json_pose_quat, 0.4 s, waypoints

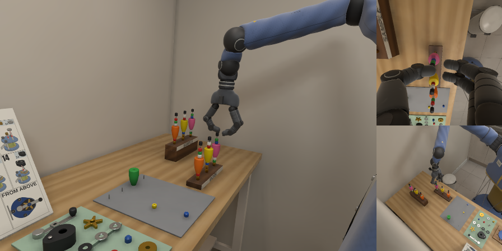R 745 -181 157, 0 0 -100, -88 -48 0, 14, tips 0 -18 156, 15 18 160, -15 18 160. Base. Camera 43 453 393, 81 -55 -22, -54 -84 7
{"arm": {"position": [0.745, -0.181, 0.157], "rotation": [0.002, -0.859, 0.512, -0.001], "gripper": 0.014, "thumb": [0.000, -0.018, 0.156], "index": [0.015, 0.018, 0.160], "middle": [-0.015, 0.018, 0.160]}, "base": [0.000, 0.000, 0.000]}

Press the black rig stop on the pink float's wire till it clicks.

{"arm": {"position": [0.744, -0.182, 0.160], "rotation": [-0.004, -0.861, 0.509, 0.001], "gripper": 0.018, "thumb": [0.000, -0.022, 0.161], "index": [0.015, 0.019, 0.161]}}
